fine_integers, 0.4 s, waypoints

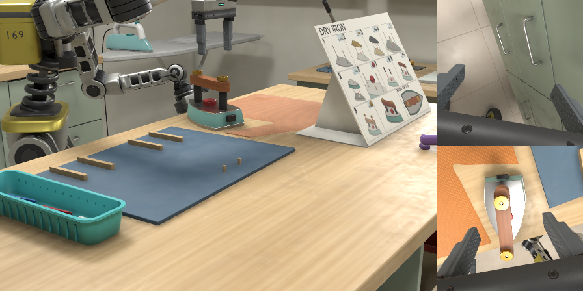R 442 -266 1105, 0 0 -100, -80 -60 -1, 80. L 445 195 762, 29 -30 -91, 19 -91 36, 110. Base. Camera 229 -1784 1316, 14 95 -29, 99 -15 -2
44205,-26638,110505,-28086,13984,-49,8028,44529,19463,76170,27544,3404,3687,11000,0,0,0

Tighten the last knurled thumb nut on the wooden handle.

41741,-26445,114621,-28112,13997,-19,8028,44523,19457,76176,27547,3404,3689,11000,0,0,0
